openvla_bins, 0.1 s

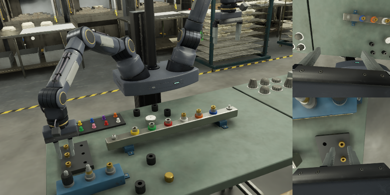R -291 204 905, 7 91 42, -94 20 -29, 33. L 366 -265 1133, 7 91 41, -93 20 -29, 110. Base. Camera 1437, -7 -91 -41

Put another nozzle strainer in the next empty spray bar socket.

128 128 128 128 128 128 76 128 128 128 128 128 128 255 128 128 128
